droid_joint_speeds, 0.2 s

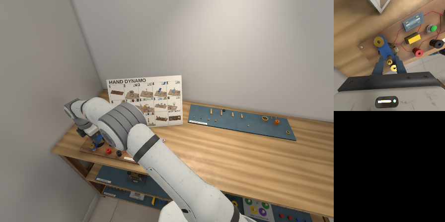R joints -65 60 59 0 62 88, 357 641 68, 0 0 -100, -38 -92 1, 32. Torso joints 556. Base. Camera 3 169 730, 69 16 -71, 23 -97 0

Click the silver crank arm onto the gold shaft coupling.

[0.00, -0.03, -0.01, 0.00, 0.04, 0.00, 0.71, 0.000, 0.000, 0.000, 0.00]
